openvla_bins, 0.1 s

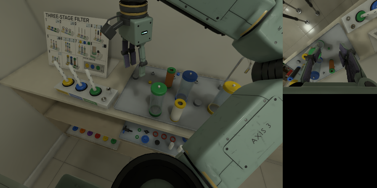R -19 -91 397, -1 65 76, -59 -62 52, 56. Base. Head 18 49. Camera 1327, 0 -66 -75

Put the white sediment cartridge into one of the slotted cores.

150 134 123 128 134 135 120 128 128 128 128 128
